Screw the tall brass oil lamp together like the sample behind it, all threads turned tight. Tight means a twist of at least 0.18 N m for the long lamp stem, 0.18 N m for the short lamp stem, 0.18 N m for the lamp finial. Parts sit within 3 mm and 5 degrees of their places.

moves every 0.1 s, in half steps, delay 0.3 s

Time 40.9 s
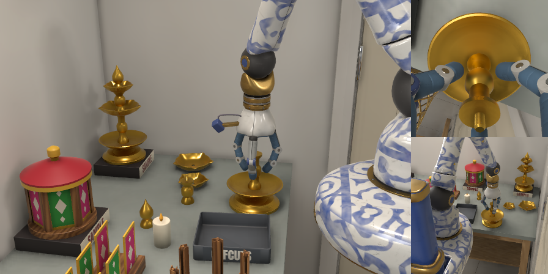C521 R526620495500600500514500599039t500473646i523514646m476513647e551488462

R500498500500390500500
R500500500500388500500
R500500500500388500500
R500500500500388500500
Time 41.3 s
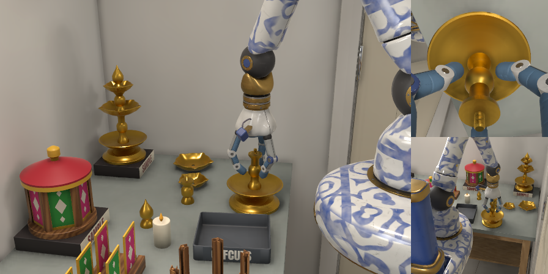C521 R526620495500600500434500575039t500473646i523514646m476513647e555487467

R500500500500388500500
R500500500500388500500
R500500500500388500500
R502500499502388499500
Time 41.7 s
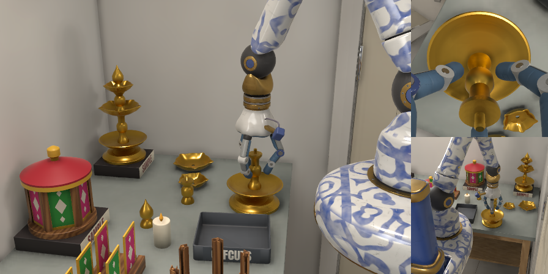C521 R526620495500600500400500497039t500473646i523514646m476513647e560487472

R502500499502388499500
R500500500500388500500
R500498500500388500500
R500498500500388500500
